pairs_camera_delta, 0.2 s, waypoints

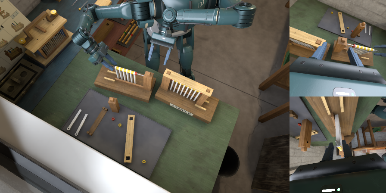R -167 -161 1017, 64 55 54, 31 -83 47, 28. L 62 -177 948, -26 91 34, -95 -30 9, 68. Base. Camera 1907, 1 -38 -92

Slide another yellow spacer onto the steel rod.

R: position x=-13 y=-12 z=-19 rotation rx=-1.5 ry=-2.6 rz=-1.1 | L: position x=+0 y=+0 z=+0 rotation rx=+0.1 ry=+0.0 rz=+0.0 | base forward=+0 left=+0 turn_left=+0.0
